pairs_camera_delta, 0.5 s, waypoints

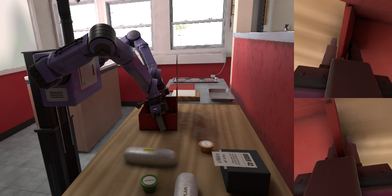R 77 141 992, 30 94 16, -15 22 -96, 17. L 118 54 1244, 34 89 31, -14 37 -92, 28. Base. Camera 1264, -6 -96 -29

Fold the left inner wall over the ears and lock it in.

R: position x=+1 y=+5 z=-2 rotation rx=-1.6 ry=+0.5 rz=-0.5 grip=-5 | L: position x=+2 y=-2 z=+2 rotation rx=+0.5 ry=+0.2 rz=-0.3 grip=-19 | base forward=+0 left=+0 turn_left=+0.0
